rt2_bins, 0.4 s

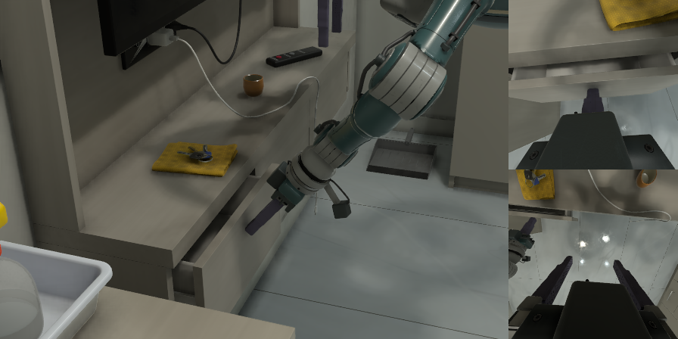R 294 17 349, 0 0 -100, 0 -100 0, 80. L 350 293 82, 63 0 -78, 0 -100 0, 0. Camera -57 1306 762, 33 -82 -46, -93 -35 -3

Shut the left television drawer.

0 128 128 128 128 128 128 0 153 128 128 128 127 128 255
